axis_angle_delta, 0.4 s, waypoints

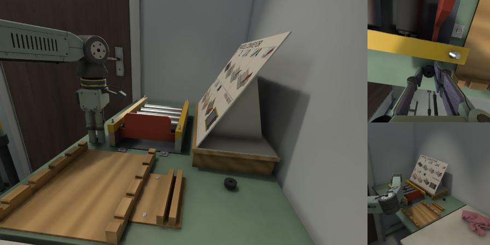R 625 38 15, 0 0 -100, 21 -98 0, 25. Base. Camera 932 -431 268, -10 93 -36, 99 13 7

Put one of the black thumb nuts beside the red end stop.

position: 0.3 0.0 5.4; rotation: 0.04 -0.27 0.96 0.3; gripper: 1.5
base: 0.0 0.0 0.0
